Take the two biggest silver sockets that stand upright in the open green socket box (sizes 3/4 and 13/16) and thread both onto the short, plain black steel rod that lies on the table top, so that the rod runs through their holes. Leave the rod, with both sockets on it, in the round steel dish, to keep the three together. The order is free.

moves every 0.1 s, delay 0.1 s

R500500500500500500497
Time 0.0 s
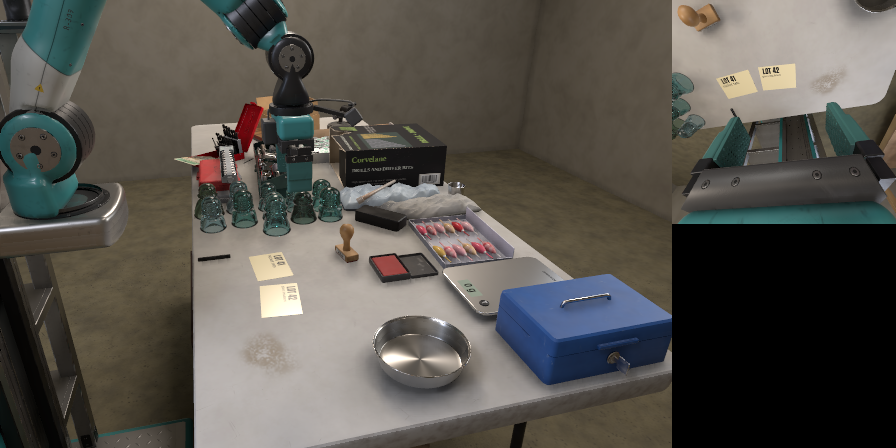C524 R482571452500600500526500403094e426467440

R498501507500497500500
R496503518501493500492
R493505534501488499500
R490508550501482499493
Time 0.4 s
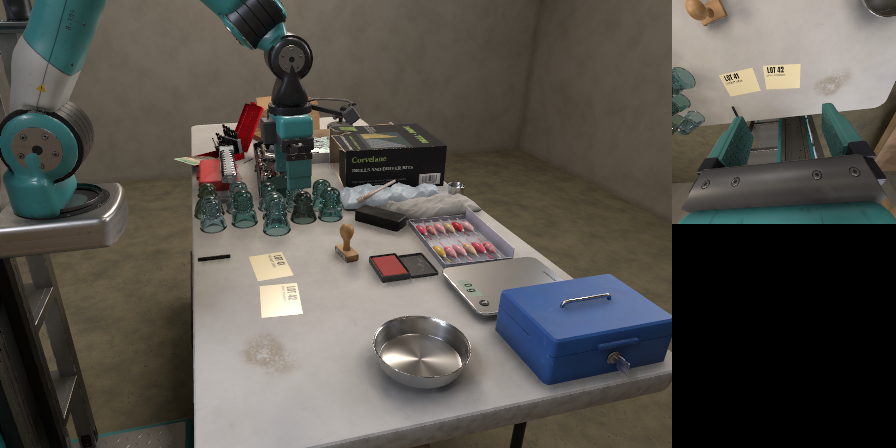C524 R480572459500600501535501406085e427468443

R487509560502478499500
R486509563503476499494
R485510565503475498500
R486510563502477498493
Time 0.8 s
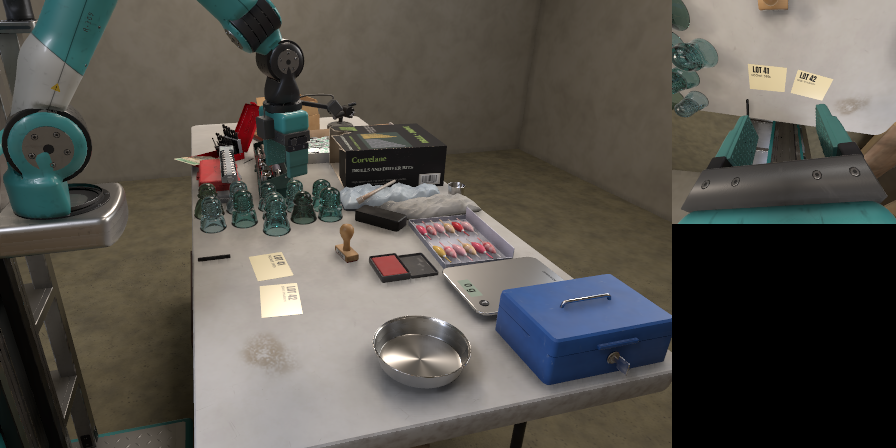C524 R474576485501600504564502423072e428470454

R486510564502477499500
R487510564502476499494
R487510564503476499500
R486510565503476499496
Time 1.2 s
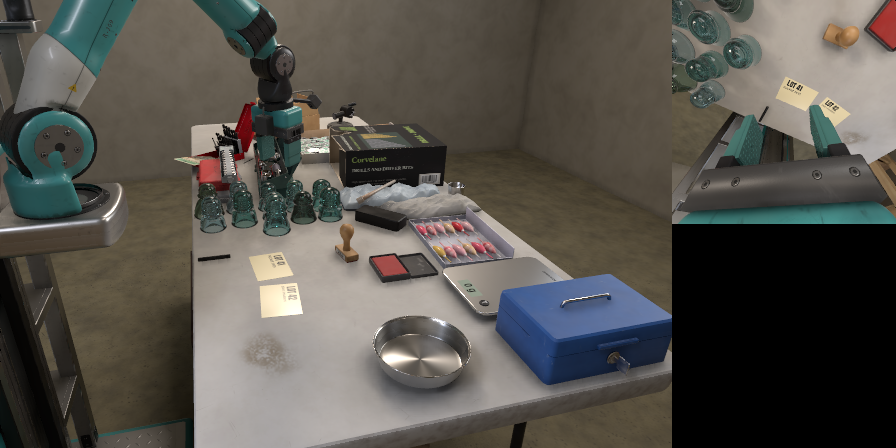C524 R469581512501600507586503450059e429476469

R486510565503478499500
R486510565502479499496
R486509563502481499500
R486510565502481499495
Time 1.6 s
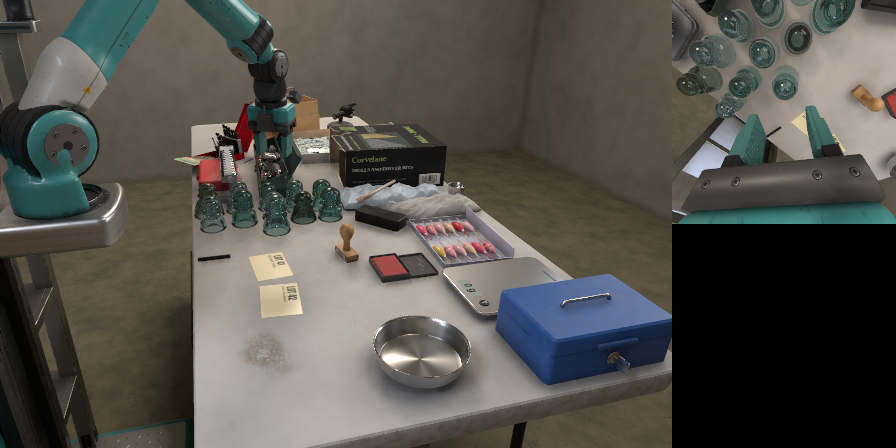C524 R462585539500600510598502479051e429486484

R486510564502481499500
R486510564502480499497
R487509560503481499500
R489508553502484499500
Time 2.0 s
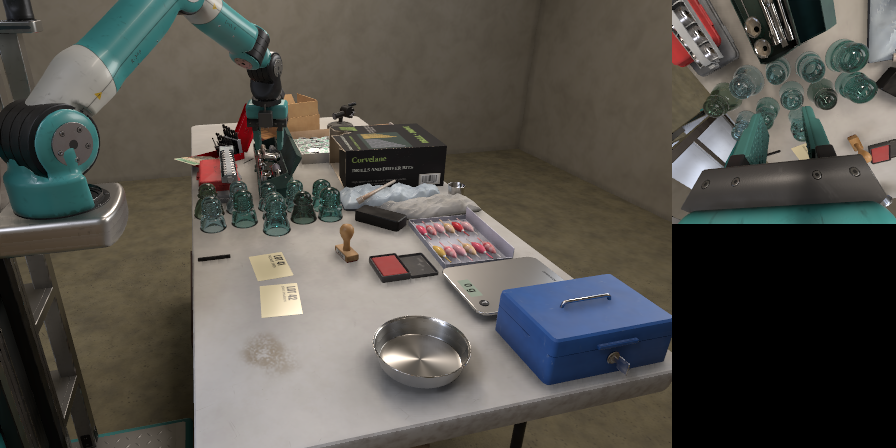C524 R456589566498599512600501507043e428501499

R492506540502488499500
R495505528501492499500
R498502514501496500500
R499501506
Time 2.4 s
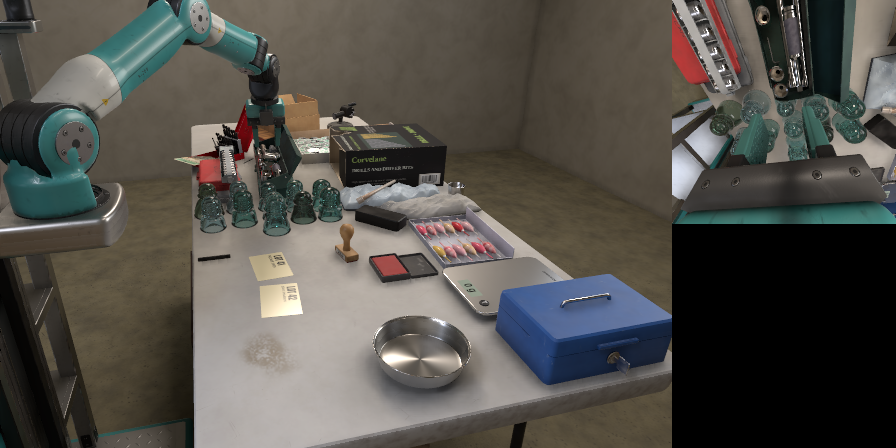C524 R454591578497599513598500520043e427511506

hold
hold
hold
R500502500
R500509500e500509500
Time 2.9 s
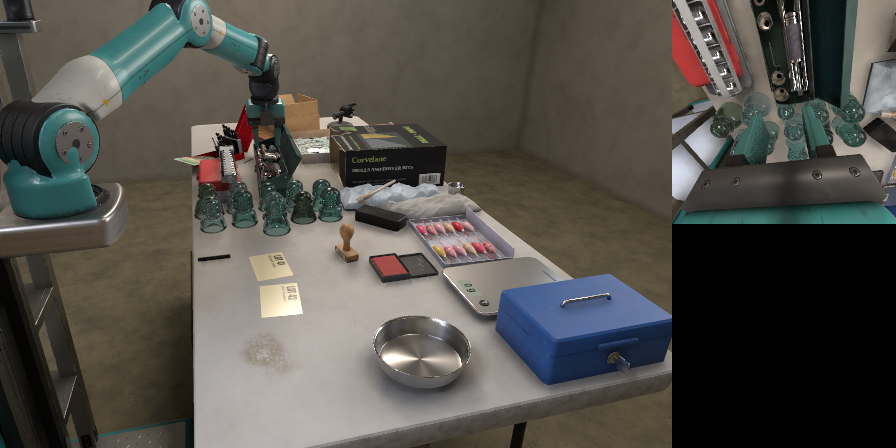C524 R454591579497599513598500520043e427512506

R500518500e500518500
R500524500e500522500
R500523500e500521500
R500520500e500520500
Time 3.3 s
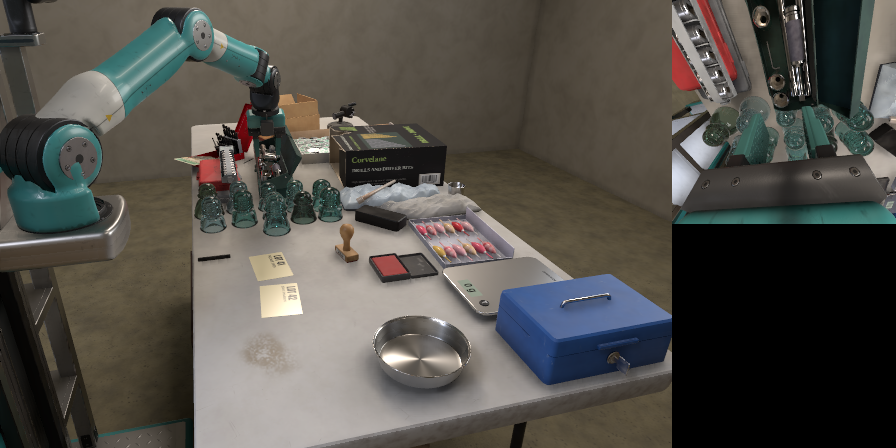C524 R454600579497599513598500520043e427520506

R500511500e499514498
hold
hold
hold
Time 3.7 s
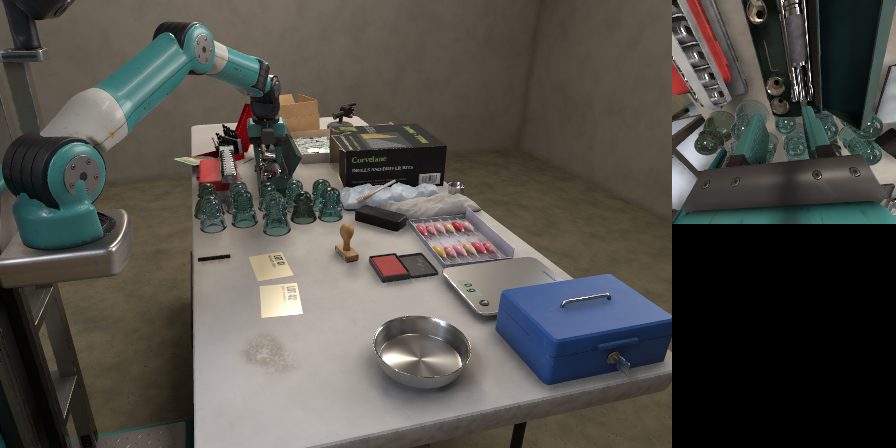C524 R454603579497599513598500520043e427524506

hold
hold
R498510500495500499500
R496519501491500498500
R495523501490500498500
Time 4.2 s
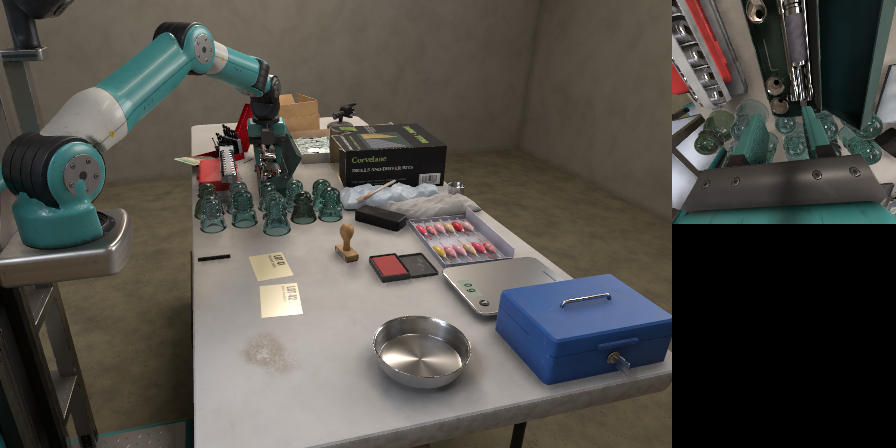C524 R453604579498599511598500520043e427525507

R497521500492500498500
R498519500
R499515500
R500508500
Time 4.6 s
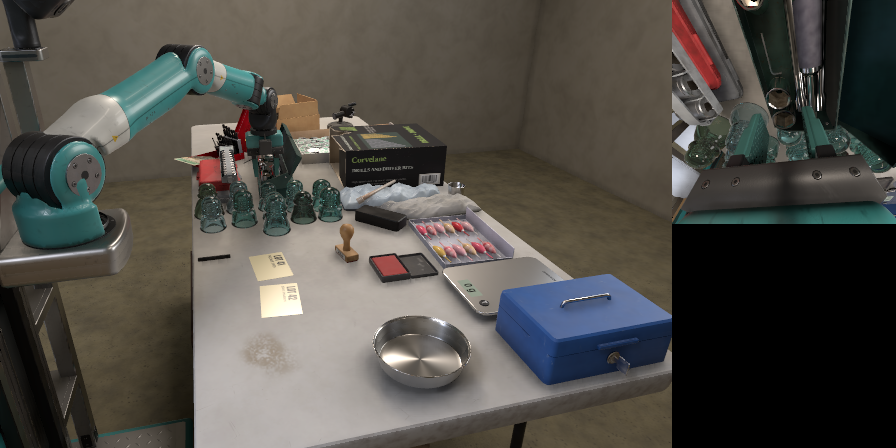C524 R452614579500600500598500520043e425536512

hold
hold
hold
R500501500500500500460
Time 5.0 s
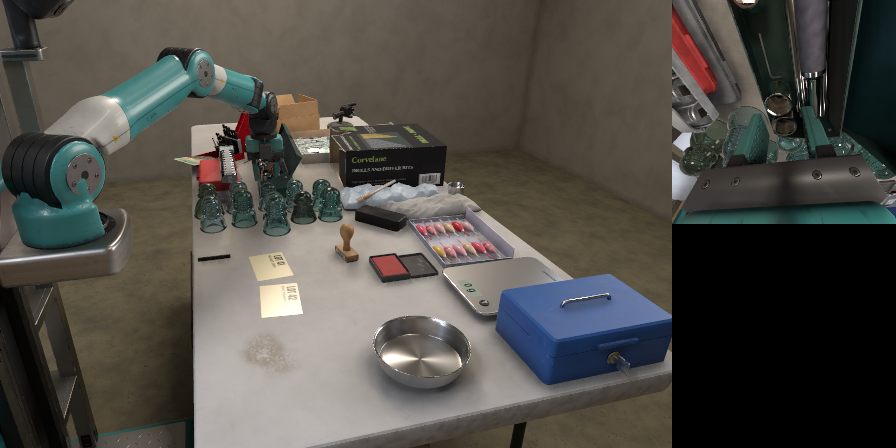C524 R452615579500600500598500520043e425536512

R500501500500500500460
R500500500500500500471
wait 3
R500489500
R500478500
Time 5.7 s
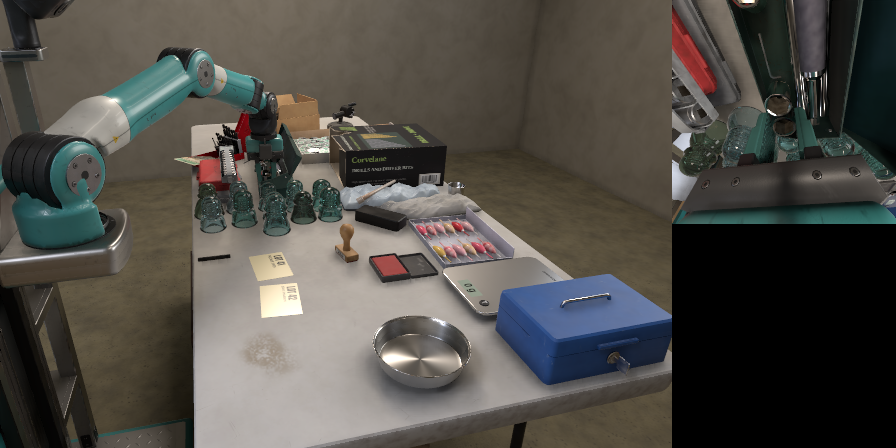C524 R452615579500600500598500520027e425535512

R499466498
R499460493
R504460481500504500500
R511466468499509500500
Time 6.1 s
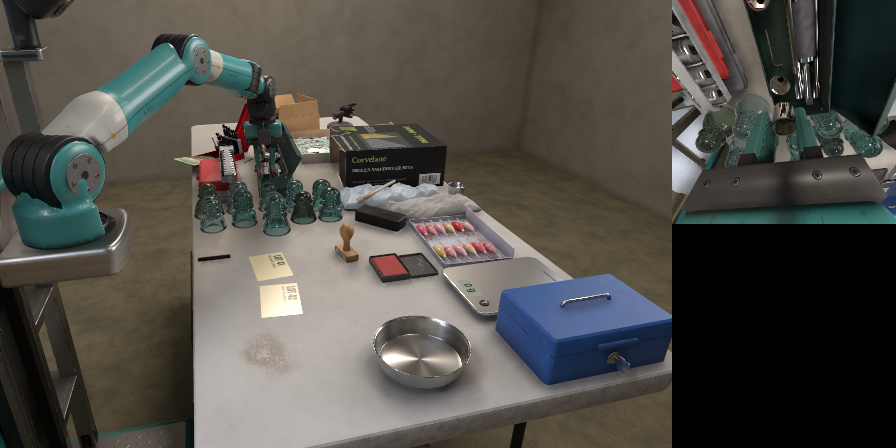C524 R452601577500600500598499520027e424523507

R520480454499514501500
R527494446500517500500
R532500440500520500500
R531501440500520500500
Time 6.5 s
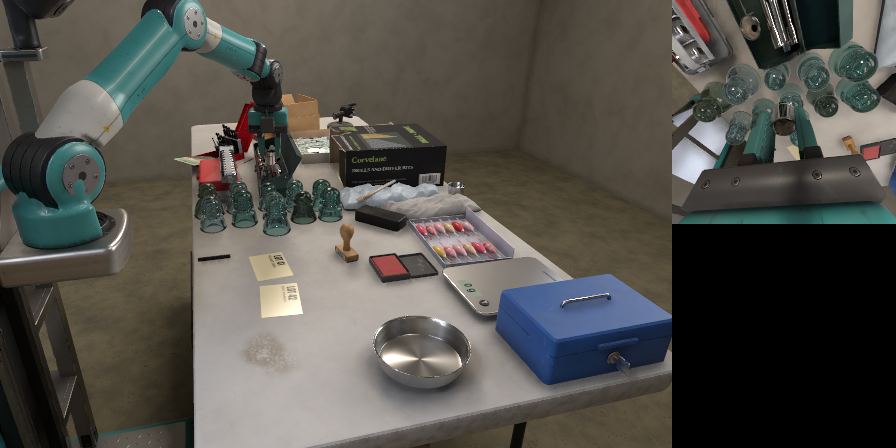C524 R461594557500600500600500498027e428507494

R530501440499520500500
R531501440499520500500
R531501440500520500500
R531501441500520500500
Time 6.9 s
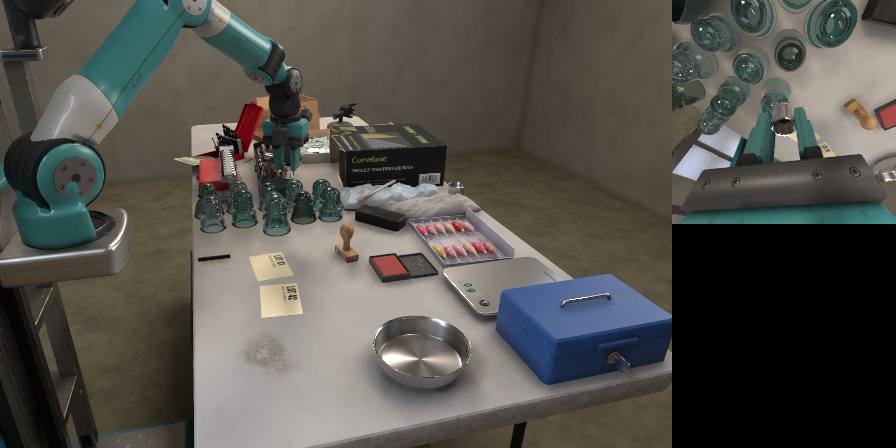C524 R474595532500600500595500469027e434499481

R530501441499520500500
R530501441499520500500
R531501440500520500500
R531502440500520500500
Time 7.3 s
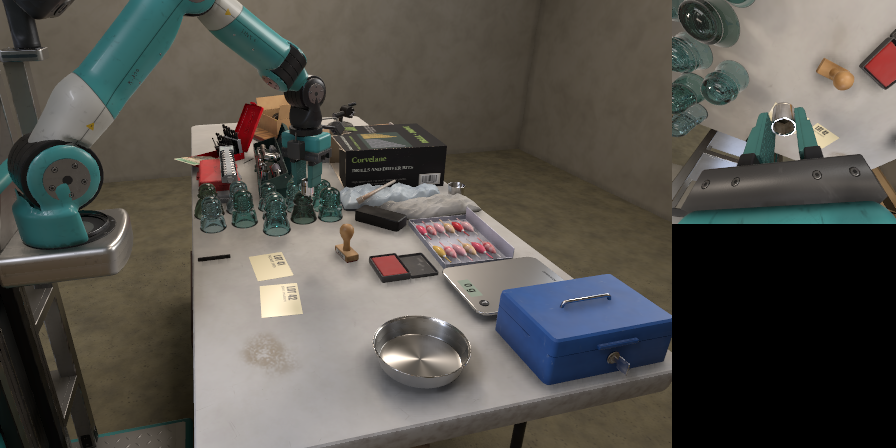C524 R485595510500600500584500446027e439496471

R531504441499520500500
R531505441499520500500
R531507441500518500500
R530507442500516499500
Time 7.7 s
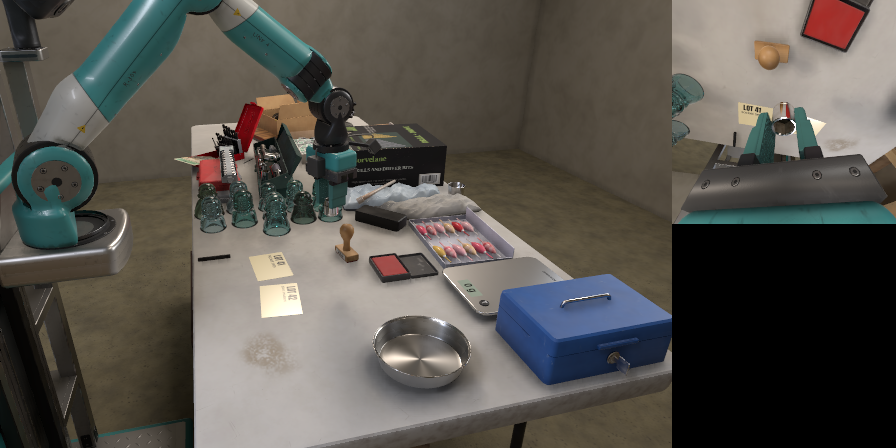C524 R500597481499600500562500421027e448496456

R530509442500515499500
R529510443499513500500
R530512442499512500500
R530513441500513500500
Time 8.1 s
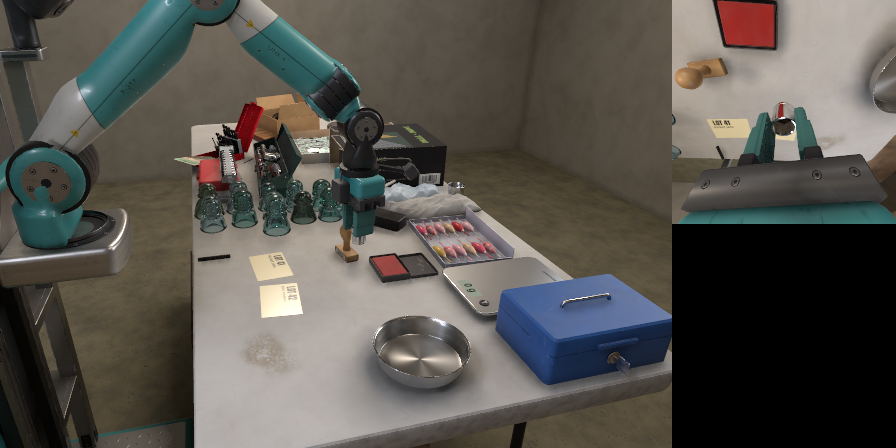C524 R513601457500600500544500410027e457501444

R530514441500513500500
R530514442500513500500
R530515442499512499500
R530515443499512499500
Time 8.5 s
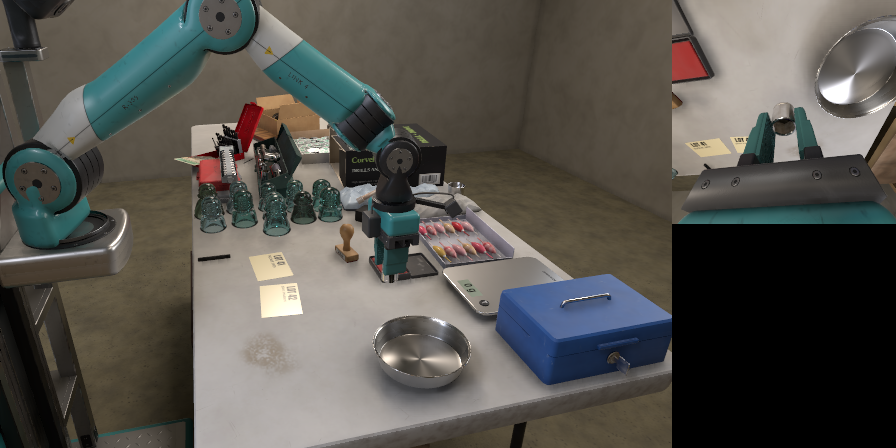C524 R526607432499600500526500404027e465511431

R527513450500511499500
R522511457500509500500
R516508467500507500500
R510505481500505500500
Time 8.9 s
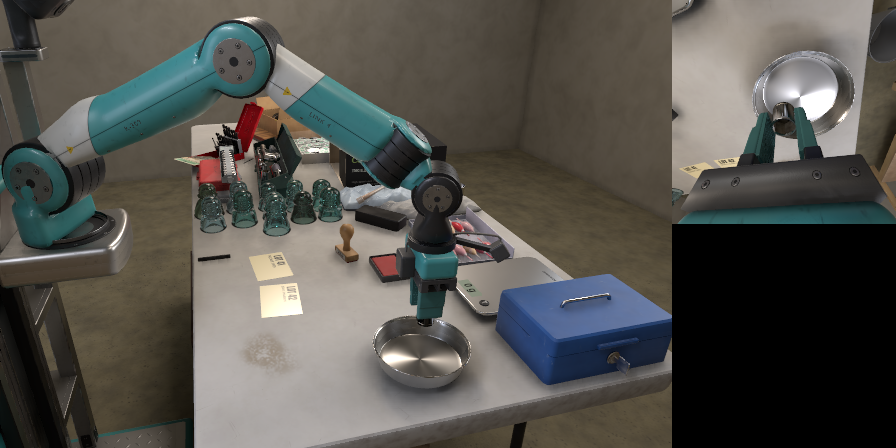C524 R535612413500600500513500401027e470520423

R506502491
R502501497
hold
hold
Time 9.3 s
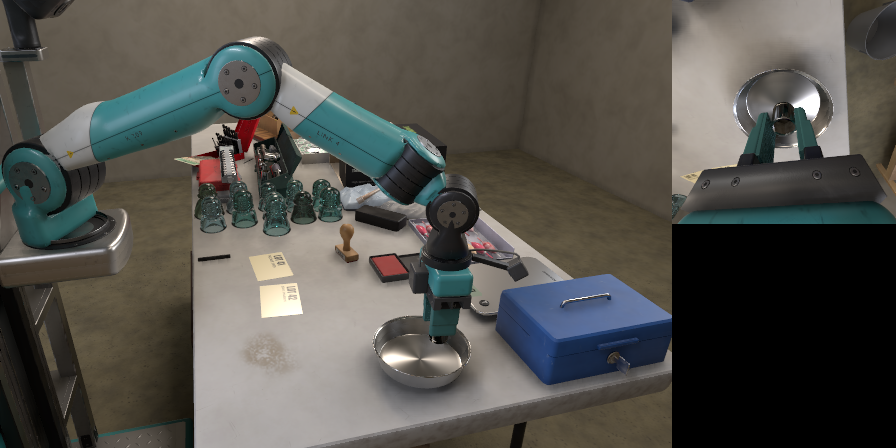C524 R538614408500600500509500400027e472524420

hold
R500508501
R500517501
R500522501
R500519501
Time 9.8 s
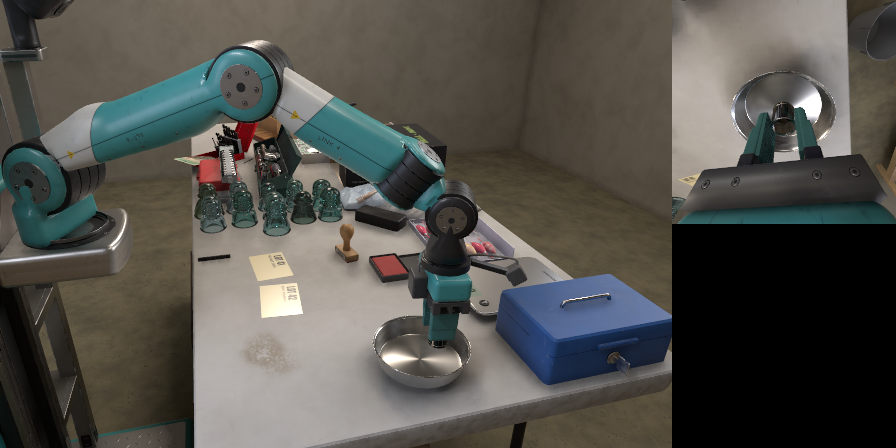C524 R538617408500600500509500400027e473526420

R500515500
R499510500
R499504500
hold
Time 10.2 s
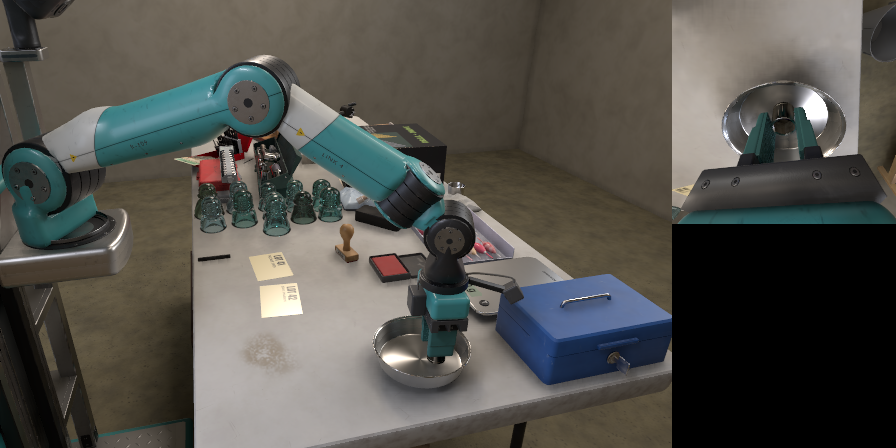C524 R538624408500600500509500400027e474530419

R500501500500500500500
hold
hold
R500502500500500500515
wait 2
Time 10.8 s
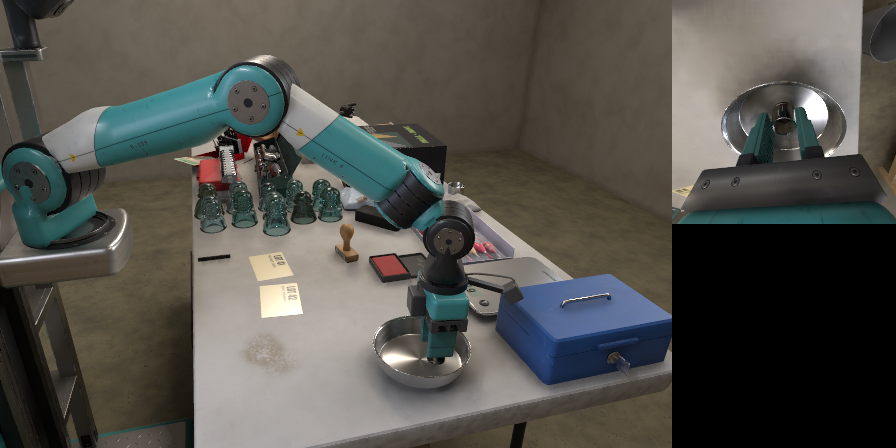C524 R538624408500600500509500400042e475530419

hold
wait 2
R499487500
R499474501
R497462507500498500500
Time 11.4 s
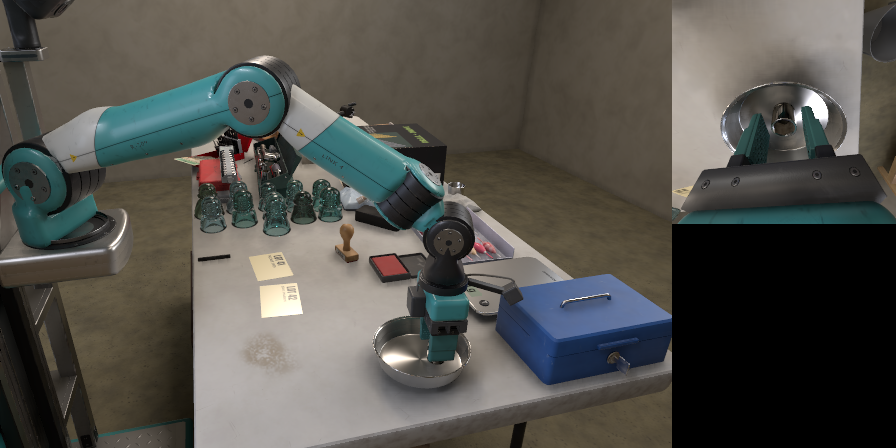C524 R538621408500600500509500400042e473527420

R492463517500496500500
R483470535500490500500
R475483552500484500500
R470490561500481500500
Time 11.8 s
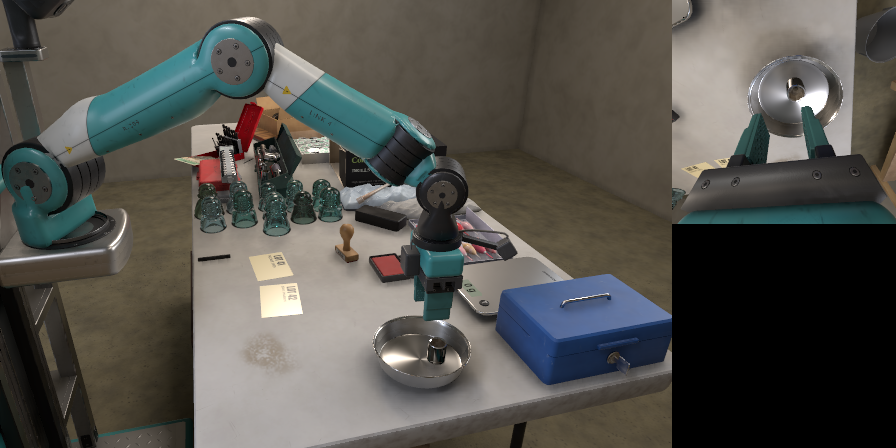C524 R534608415500600500516500401042e469517424

R469491562500481500500
R468492564500481501500
R469493564500481501500
R469493563500481501500
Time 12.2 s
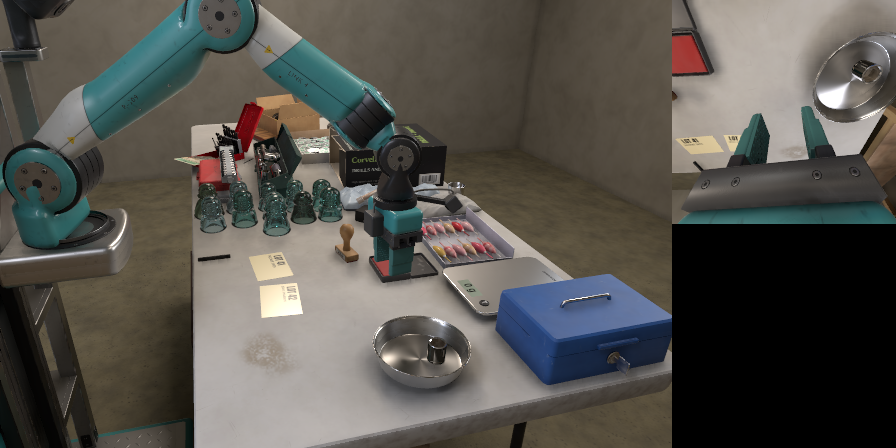C524 R520604445500600500545500411042e459503442

R469493562500481500500
R469493563500481500500
R470493562501482501500
R469493563501482501500
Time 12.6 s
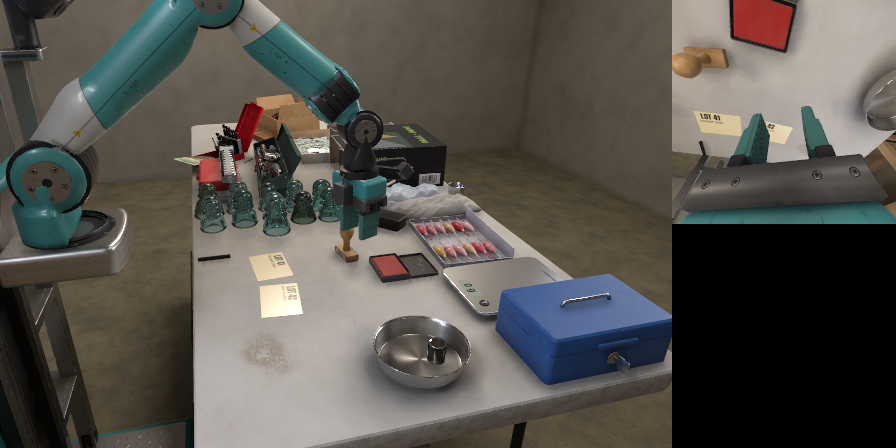C524 R507601471500600499568499427042e451498455

R469494564500481500500
R469496563500481500500
R469497563500481500500
R470499562501483500500
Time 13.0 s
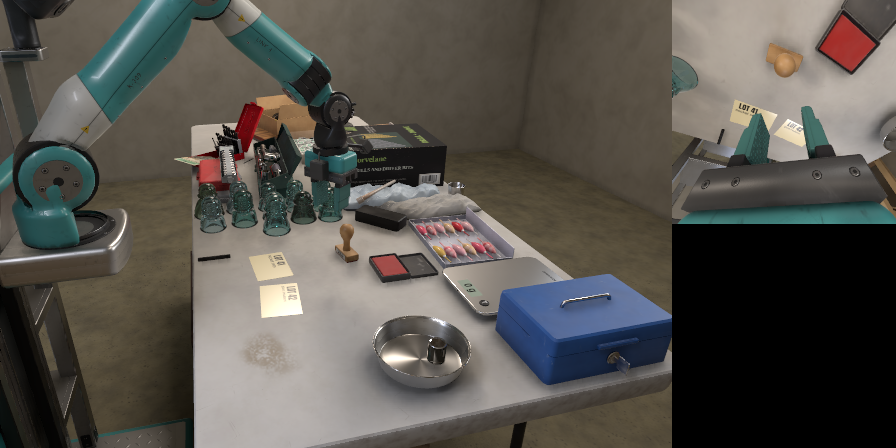C524 R495599495500600499584499445042e445497465

R469499565501484500500
R469500563500485501500
R468501564500484501500
R470503562500485500500
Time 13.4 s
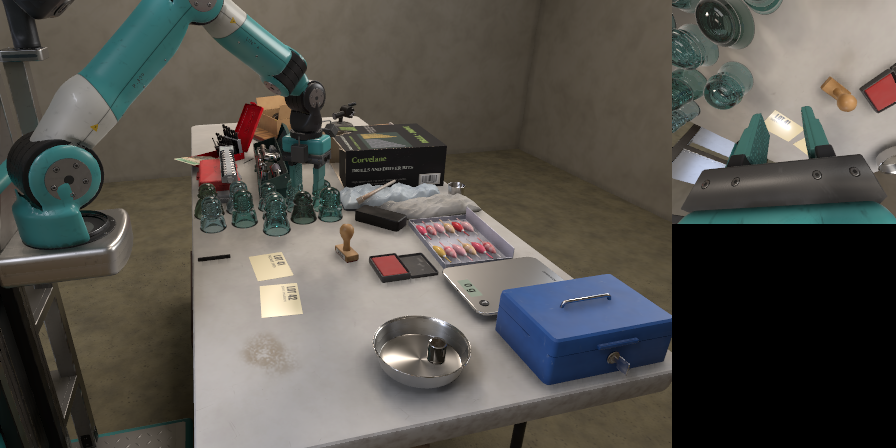C524 R480598525500600499595500470042e437502482

R470504563501485500500
R469505563501485500500
R469504563501485500500
R469504563500485500500
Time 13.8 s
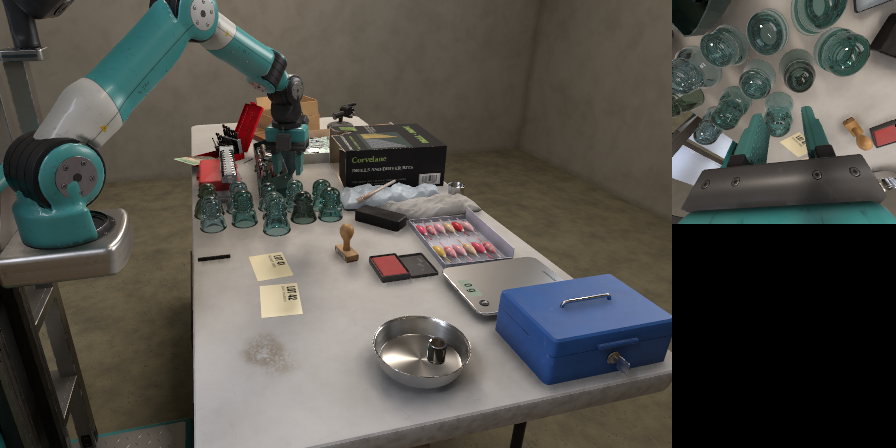C524 R467600552500600500600500492042e431512497

R470504562500485500500
R472505557500486500500
R476504550501488500500
R483503536501491500500
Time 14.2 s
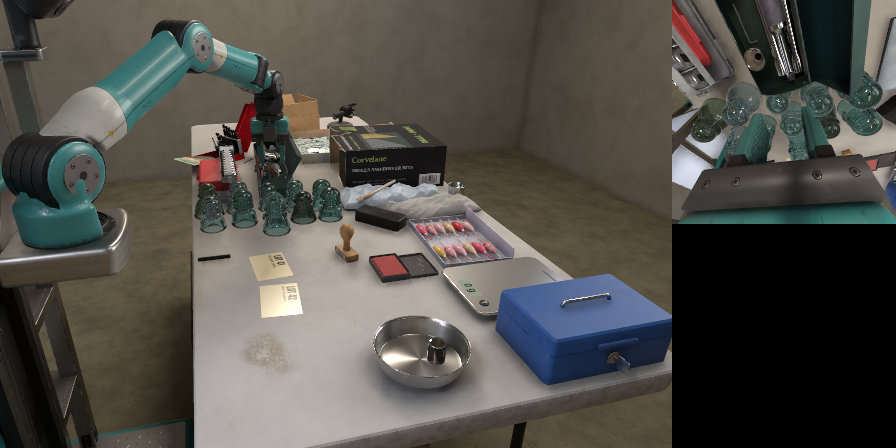C524 R455602577500600499599500513042e424531510

R489502524501494500500
R495501512
hold
hold
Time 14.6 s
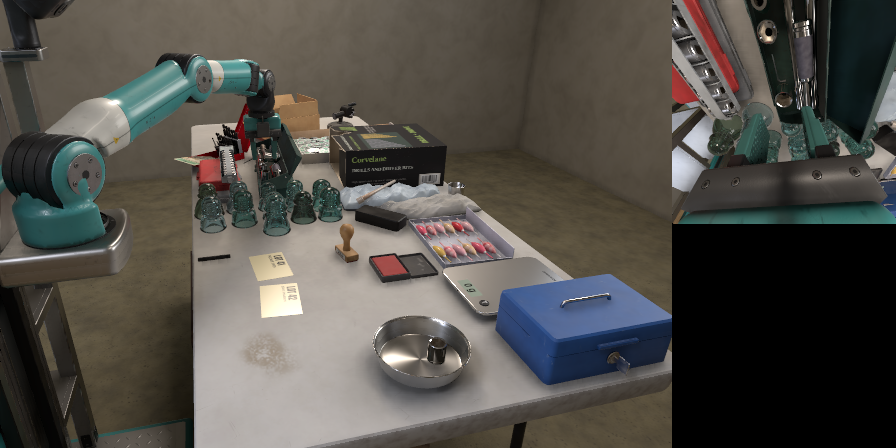C524 R450603585500600500598500520042e423539514

hold
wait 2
R500509501
R500518502
R500523503
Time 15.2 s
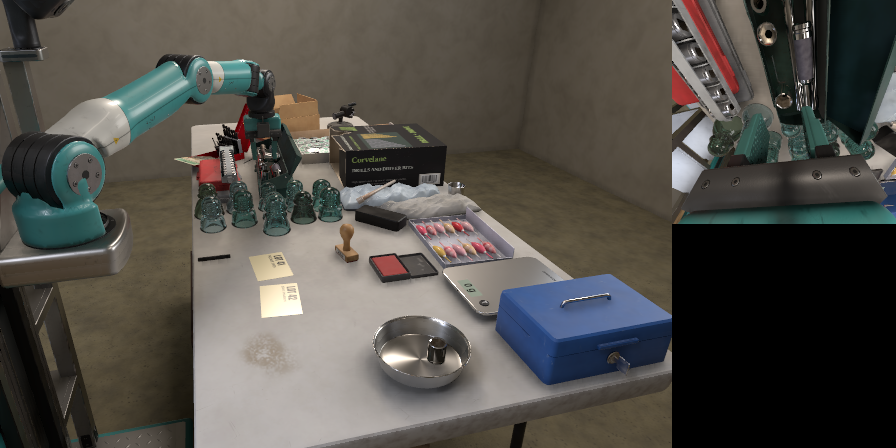C524 R450605586500600500598500520042e423542514

R501521502
R501519501
R500515500
R500508500
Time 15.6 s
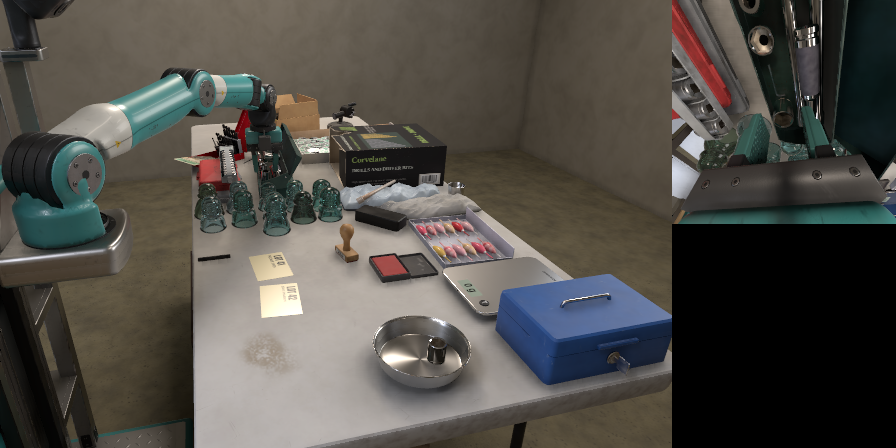C524 R451613586500600500598500520042e424547515

R500502500
hold
R500500500500500500460
R500500500500500500460
